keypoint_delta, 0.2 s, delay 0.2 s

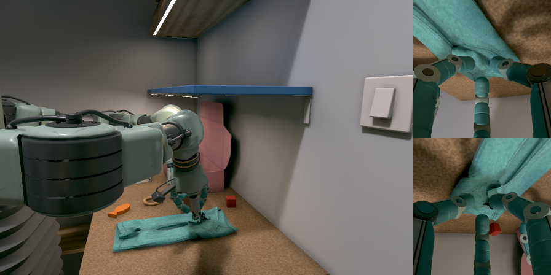R -32 299 626, 9 92 38, -28 -34 90, 21, tips 0 -19 147, 16 9 147, -16 9 146. L -57 301 747, 25 92 -30, -15 34 93, 21, tips 0 19 147, 16 -9 146, -16 -9 146. Base. Camera 385, 0 17 99, 100 -1 0

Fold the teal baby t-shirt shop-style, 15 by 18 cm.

R431480484521506457505512487t500492500i508504500m492504500 L429479474500506549500512515t500508500i508496500m492496501 B500500500
